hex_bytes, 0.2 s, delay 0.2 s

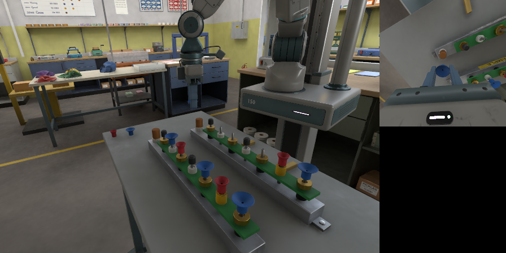R 2 196 651, -1 100 1, 17 1 -99, 32. Base. Camera 326, -1 40 92, 100 4 0

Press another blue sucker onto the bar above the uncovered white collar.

8F79EC7F980C7F97E7BB3800800800
